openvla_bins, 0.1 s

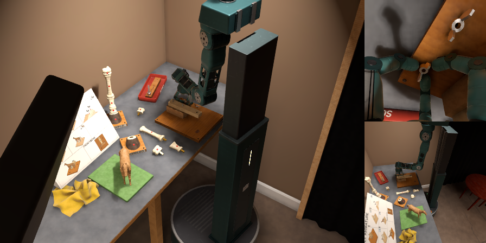R 21 -105 2337, 0 76 65, -55 54 -63, 24, tips 0 -21 136, 18 10 136, -17 10 136. Base. Camera 2252, 0 -76 -65

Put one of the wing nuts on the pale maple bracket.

128 128 128 128 128 128 26 128 128 128 128 128 128 128 128 128 128 128 128
